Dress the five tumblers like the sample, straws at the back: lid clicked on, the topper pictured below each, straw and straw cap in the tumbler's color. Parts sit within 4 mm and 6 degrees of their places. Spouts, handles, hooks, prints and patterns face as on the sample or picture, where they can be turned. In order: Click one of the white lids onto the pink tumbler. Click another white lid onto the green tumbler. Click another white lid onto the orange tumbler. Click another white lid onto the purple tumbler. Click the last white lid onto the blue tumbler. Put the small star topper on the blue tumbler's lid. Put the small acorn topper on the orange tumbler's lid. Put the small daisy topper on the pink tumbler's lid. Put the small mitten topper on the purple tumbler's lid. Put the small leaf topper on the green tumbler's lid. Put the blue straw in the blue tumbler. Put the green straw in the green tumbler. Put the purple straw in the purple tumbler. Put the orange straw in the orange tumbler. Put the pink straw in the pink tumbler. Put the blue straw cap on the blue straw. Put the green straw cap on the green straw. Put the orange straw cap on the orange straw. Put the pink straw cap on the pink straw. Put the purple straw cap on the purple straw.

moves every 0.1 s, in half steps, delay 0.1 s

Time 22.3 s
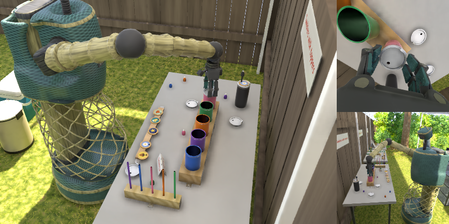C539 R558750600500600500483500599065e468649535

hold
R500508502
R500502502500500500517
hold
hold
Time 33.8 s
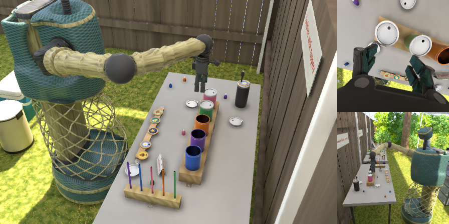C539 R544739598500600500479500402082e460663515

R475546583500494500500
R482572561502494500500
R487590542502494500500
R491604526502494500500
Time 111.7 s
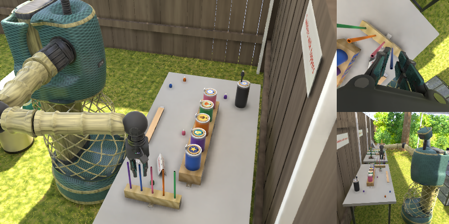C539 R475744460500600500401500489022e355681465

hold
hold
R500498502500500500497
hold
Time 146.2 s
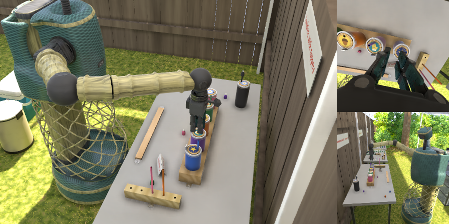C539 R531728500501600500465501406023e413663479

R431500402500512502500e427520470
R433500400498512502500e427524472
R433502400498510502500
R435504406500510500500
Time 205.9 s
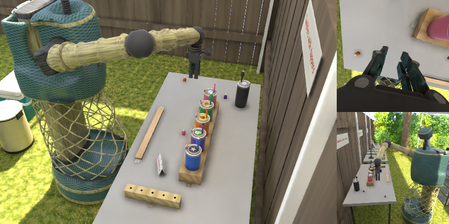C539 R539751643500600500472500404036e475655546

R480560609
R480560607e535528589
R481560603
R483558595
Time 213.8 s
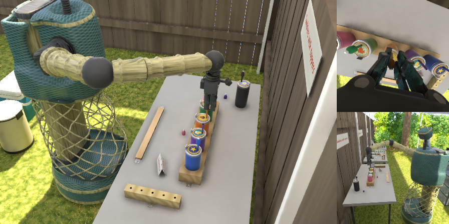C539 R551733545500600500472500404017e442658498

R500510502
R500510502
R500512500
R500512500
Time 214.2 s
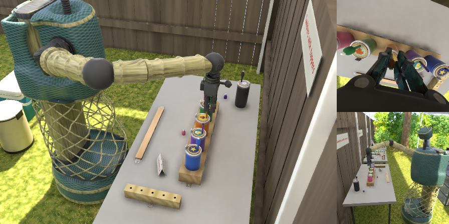C539 R551736545500600500472500404017e442659498

R500512500
R500512502
R500508502
hold
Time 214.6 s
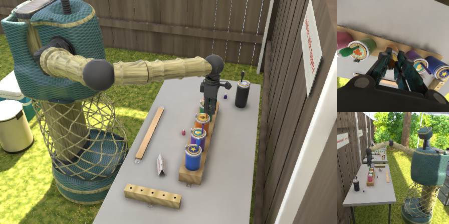C539 R551738545500600500472500404017e442660498

hold
hold
R500500500500500500518
hold
hold
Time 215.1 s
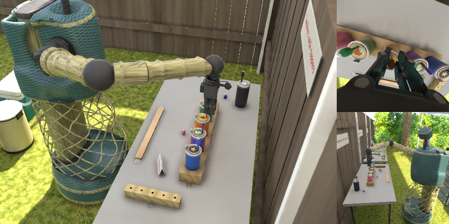C539 R551738545500600500472500404029e442661498

hold
hold
hold
R500490500
R500480502
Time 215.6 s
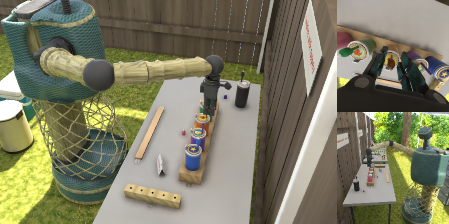C539 R551738545500600500472500404035e442661498

R498466504
R492454506
R478448511
R459452521
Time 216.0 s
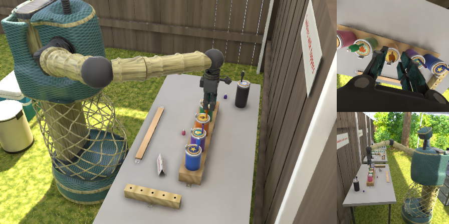C539 R550730546501600500472500404035e441658498

R439468530
R427488538
R423520539
R427548538
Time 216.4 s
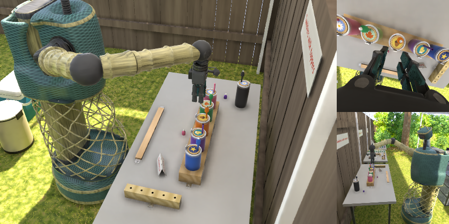C539 R536725553501600500472500404035e433652494

R439576530
R455596523
R469610517
R480614511
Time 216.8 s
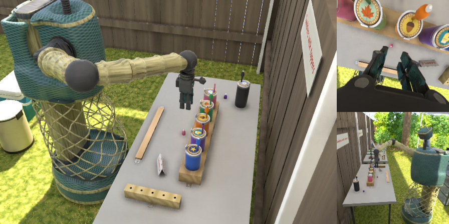C539 R524743559501600500472500404035e429656490

R484614509
R486610508
R490590506
R492570504
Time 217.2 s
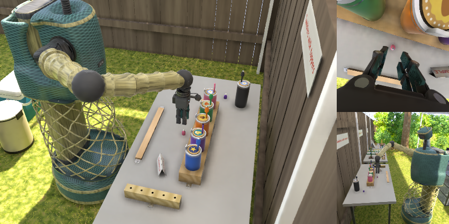C539 R520767561500600500472500404035e433666489

R496546504
R498526502
R498512502
hold
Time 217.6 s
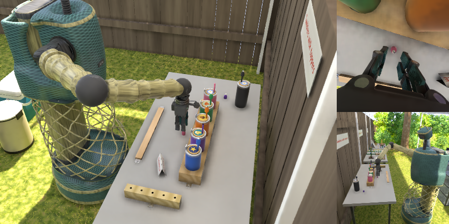C539 R520777561500600500472500404035e436671489

hold
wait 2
R500504500
R500512500
R500524502
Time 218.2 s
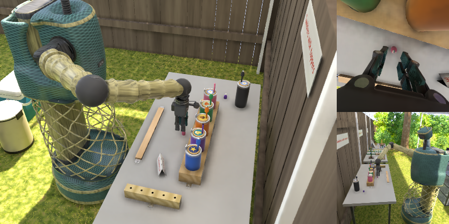C539 R519777561501600500472500404035e436672489

R500532502
R500534502
R498532502
R498522500
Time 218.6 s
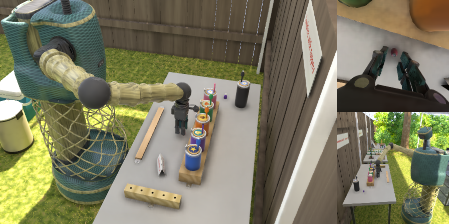C539 R520783561500600500472500404035e438675490

R500514500
hold
hold
R500498500500500500476
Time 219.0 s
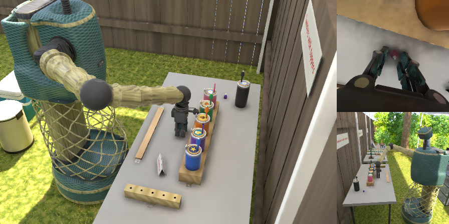C539 R519787561500600500472500404035e438676490

hold
hold
hold
hold
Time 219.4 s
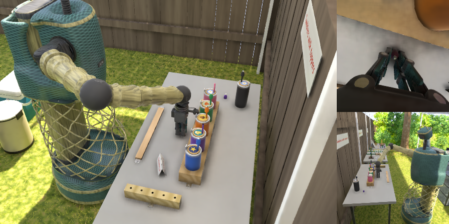C539 R519787561500600500472500404018e438676490

hold
R500492502500500500492
R500478502
R502456502
R506436504
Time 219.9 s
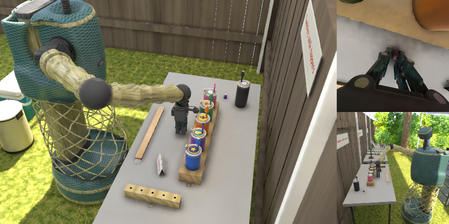C539 R519784561501600500472500404017e438675490

R510414510
R516398515
R519386519
R525380523
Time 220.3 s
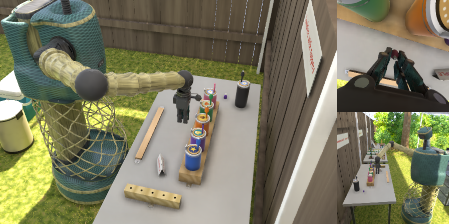C539 R522764564501600500472500404017e436666491

R533384529
R541388535
R549402544e533466541
R558414552
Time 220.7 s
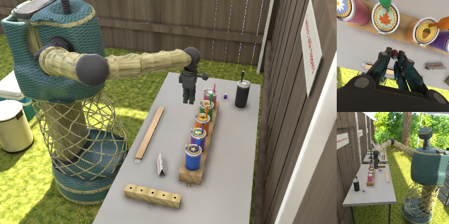C539 R530738570500600500472500404017e437654496

R572436562
R582456571
R584482575
R584502573
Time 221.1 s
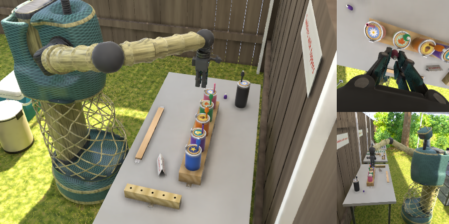C539 R546725584500600500472500404017e450650510

R574518565
R558524550
R535522531
R519518517
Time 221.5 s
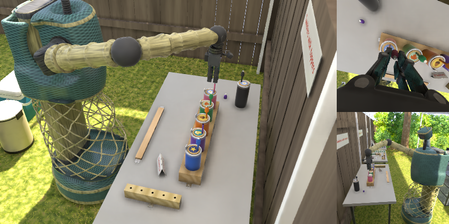C539 R560729597499600500472500404017e464653526

R508512506
R502506502
R500502500
hold
hold
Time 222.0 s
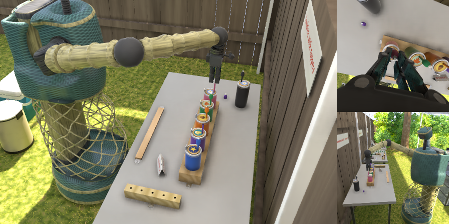C539 R562731598500600500472500404017e466654528

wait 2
R498500502
R494502504
R492504506
R490504506
R492506506
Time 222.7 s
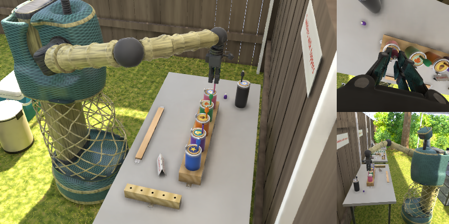C539 R561731599500600500472500404017e466654528

R496508504
R500510502
R500512500
R500512500
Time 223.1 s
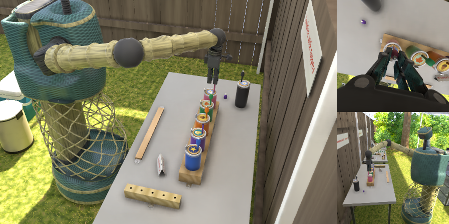C539 R560733600500600500472500404017e466655528

R500510500
R500510502
R500512502
R500512500
